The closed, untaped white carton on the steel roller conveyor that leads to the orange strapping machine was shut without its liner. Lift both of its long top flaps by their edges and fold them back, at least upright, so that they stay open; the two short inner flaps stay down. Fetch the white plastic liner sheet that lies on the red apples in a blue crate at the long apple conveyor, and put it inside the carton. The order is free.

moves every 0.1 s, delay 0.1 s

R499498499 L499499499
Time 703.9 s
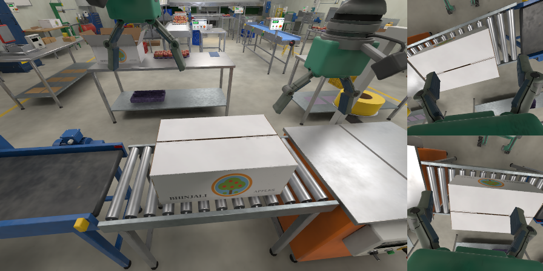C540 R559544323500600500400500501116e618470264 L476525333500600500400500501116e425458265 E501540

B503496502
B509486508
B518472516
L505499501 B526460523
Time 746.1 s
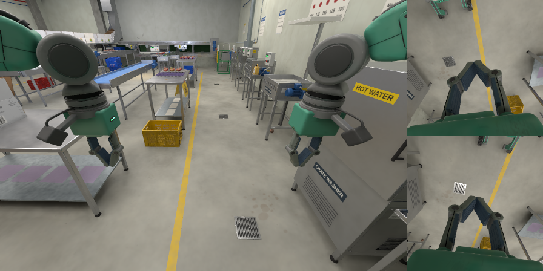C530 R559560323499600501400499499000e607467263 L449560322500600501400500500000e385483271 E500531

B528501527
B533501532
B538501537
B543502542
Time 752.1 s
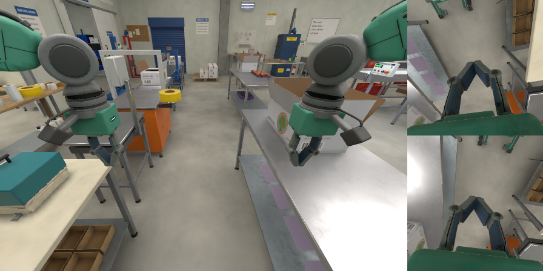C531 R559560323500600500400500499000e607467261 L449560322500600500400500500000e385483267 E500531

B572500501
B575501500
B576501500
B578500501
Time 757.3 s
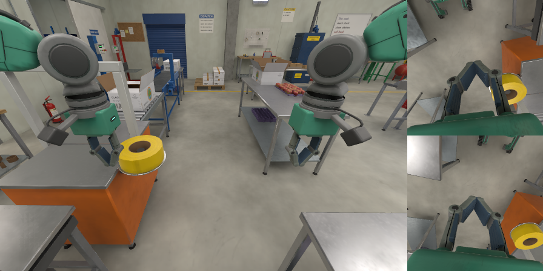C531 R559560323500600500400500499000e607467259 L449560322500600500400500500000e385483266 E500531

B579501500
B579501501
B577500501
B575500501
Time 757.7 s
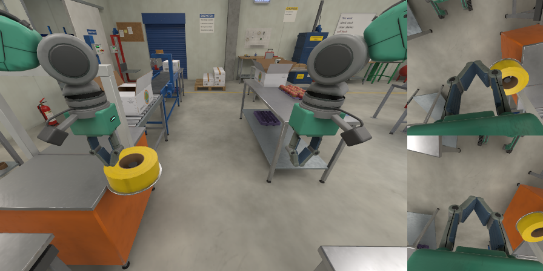C531 R559560323500600500400500499000e607467259 L449560322500600500400500500000e385483266 E500531

B573500500
B570501500
B568500501
B565500501
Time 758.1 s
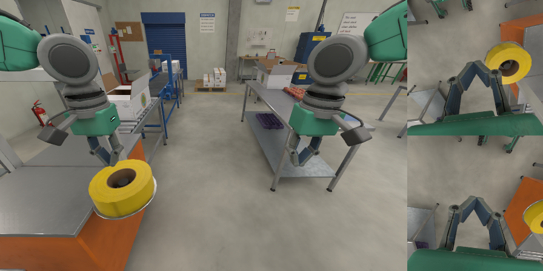C531 R559560323500600500400500499000e607467260 L449560322500600500400500500000e385483267 E500531

B561500501
B557501500
B553500500
B549500500
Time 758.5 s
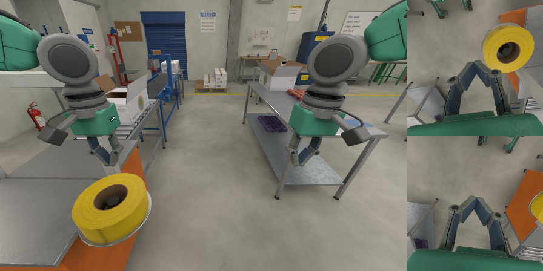C531 R559560323500600500400500499000e607467260 L449560322500600500400500500000e385483267 E500531

B545500501
B540500501
B534500501
B529500500
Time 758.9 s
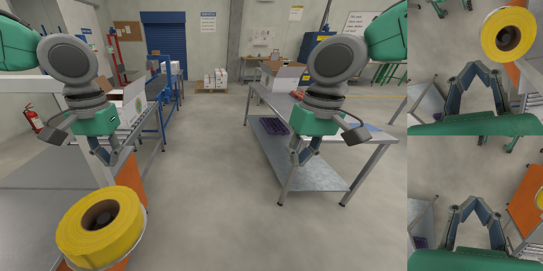C531 R559560323500600500400500499000e607467261 L449560322500600500400500500000e385483268 E500531

B524501500
B518500500
B512500500
B507500500
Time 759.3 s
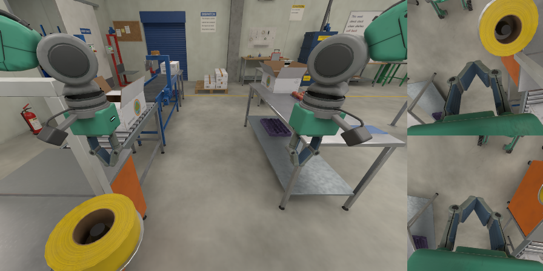C531 R559560323500600500400500499000e607467262 L449560321500600500400500500000e385483269 E500531

B504500499
B505500495
B510500489
B516500482
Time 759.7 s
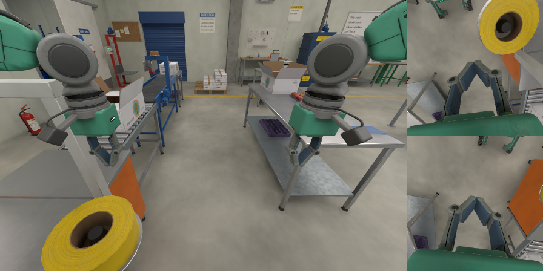C531 R559560323500600501400500499000e607467264 L449560322500600500400500500000e385483270 E500531

B522499475
B529499469
B535499463
B540499457
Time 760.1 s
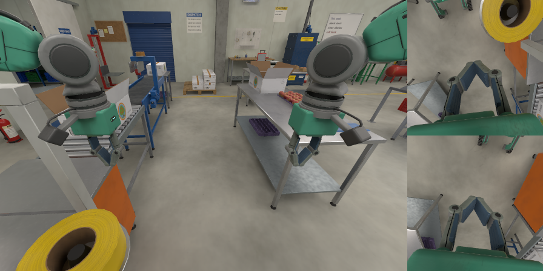C531 R559560323500600501400500499000e607467264 L449560322500600500400500500000e385483268 E500531

B544498451
B550497445
B554497441
B559497436
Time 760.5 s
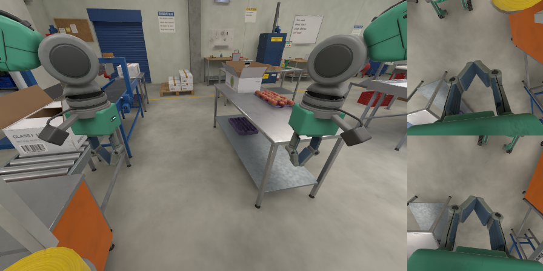C531 R559560323500600501400500499000e607467264 L449560322500600500400500500000e385483266 E500531

B562496431
B567495427
B570495424
B572495421
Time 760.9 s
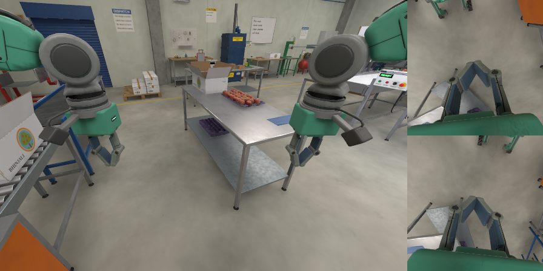C531 R559560323500600501400500499000e607467263 L450560322500600500400500500000e385483264 E500531

B574494418
B576494416
B577494415
B578494414
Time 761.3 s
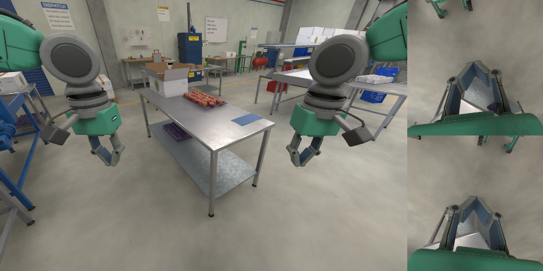C531 R560560323500600500400500499000e608467263 L450560322500600500400500500000e385483263 E500531

B578494414
B579494413
B579494413
B577494415
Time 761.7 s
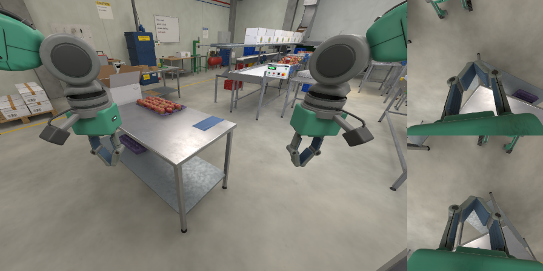C531 R560560323500600500400500499000e608467262 L450560322500600500400500500000e386483263 E500531

B576494417
B574494419
B572494421
B568495424
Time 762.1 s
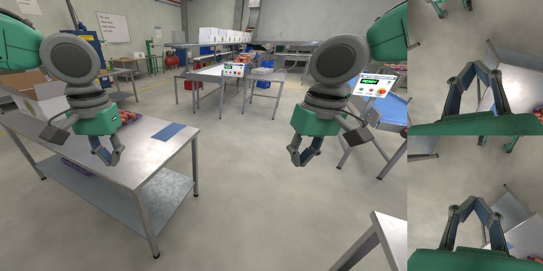C531 R560560323500600500400500499000e608467262 L450560322500600500400500500000e385483263 E500531

B565496427
B561496432
B559497436
B554497441
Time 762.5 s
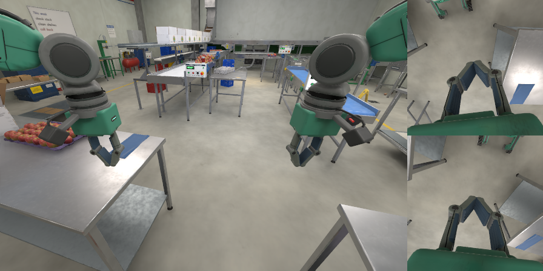C531 R559560323499600500400499499000e607467262 L450560322500600500400500500000e385483265 E500531

B548498447
B544498452
B539499457
B533499463
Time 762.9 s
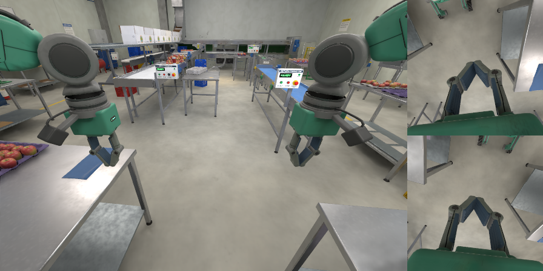C531 R559560323499600500400499499000e607467263 L449560322500600500400500500000e385483266 E500531

B527499470
B522499476
B516499483
B510500489
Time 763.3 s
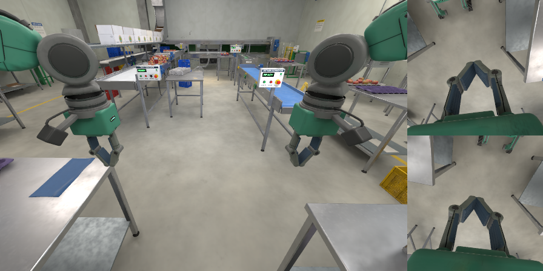C531 R559560323499600500400499499000e607467263 L449560321500600500400500500000e385483268 E500531

hold
hold
hold
hold
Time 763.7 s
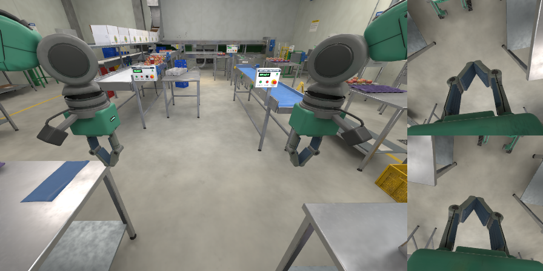C531 R559560323499600500400499499000e607467263 L449560322500600500400500500000e385483270 E500531

hold
hold
hold
hold
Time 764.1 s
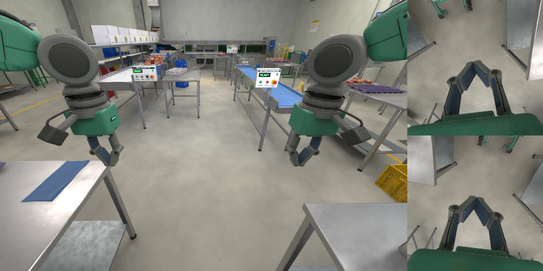C531 R559560323500600500400500499000e607467264 L449560322500600500400500500000e385483270 E500531

hold
B503500500
B508500500
B514501499
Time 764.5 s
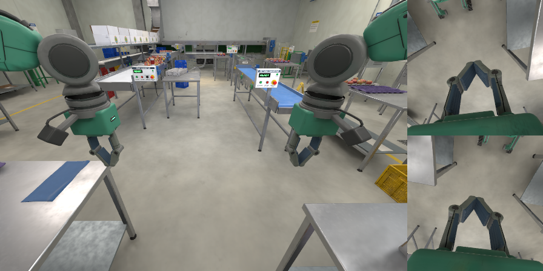C531 R559560323500600500400500499000e607467264 L449560322500600500400500500000e385483271 E500531

B519501499
B525502499
B531502499
B536502499
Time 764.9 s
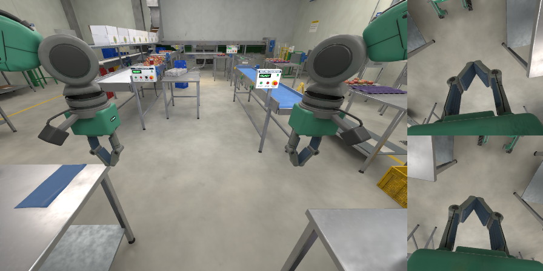C531 R559560323499600500400499499000e607467263 L449560322500600500400500500000e385483269 E500531

B541502499
B545502499
B550502498
B554502498
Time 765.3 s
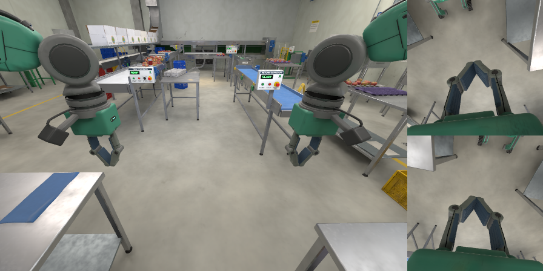C531 R559560323500600500400500499000e607467262 L449560322500600500400500500000e385483268 E500531

B558503498
B562503498
B566503498
B569503498
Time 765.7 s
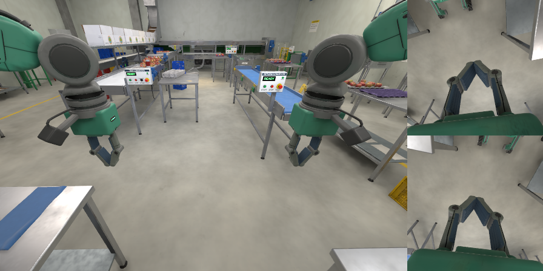C531 R559560323500600500400500499000e607467261 L449560322500600500400500500000e385483267 E500531

B571503498
B573503498
B576504498
B578504497
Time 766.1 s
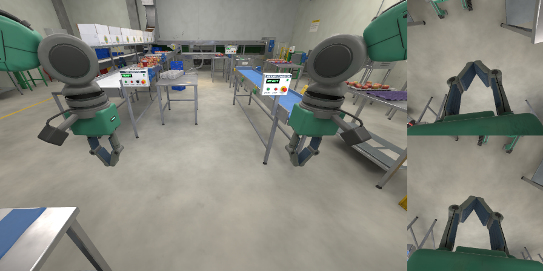C531 R559560323500600500400500499000e607467260 L449560322500600500400500500000e385483267 E500531

B579504497
B578504497
B579504498
B580503498
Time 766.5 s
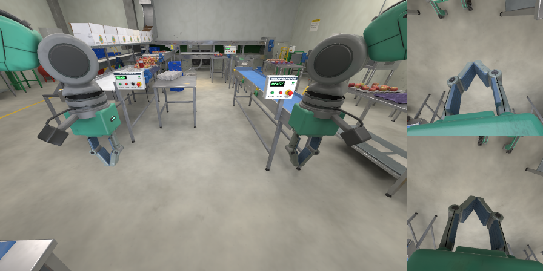C531 R559560323500600500400500499000e607467260 L449560322500600500400500500000e385483266 E500531

B579503498
B578504497
B577504497
B576503497
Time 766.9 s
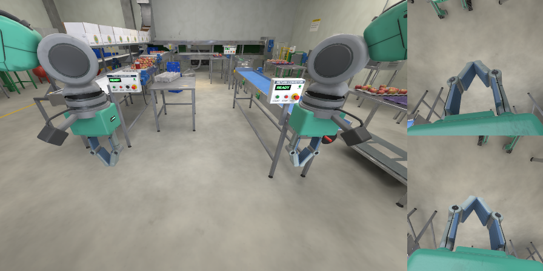C531 R559560323500600500400500499000e607467260 L449560322500600500400500500000e385483266 E500531

B573503498
B571504498
B568504498
B565503498
